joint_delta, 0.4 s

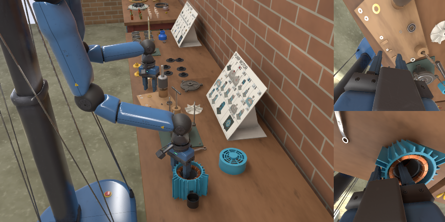R joints 13 4 75 0 -79 -50, 438 -297 68, 0 0 -100, 60 -80 0, 49. L joints 8 -9 101 0 -92 50, 378 257 136, 1 0 -100, 85 -53 1, 40. Torso joints 845. Base. Camera 284 -1138 906, 11 83 -55, 99 -14 -2

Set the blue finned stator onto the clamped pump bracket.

R500501499500500500473 L499500500500500501500 B500500500
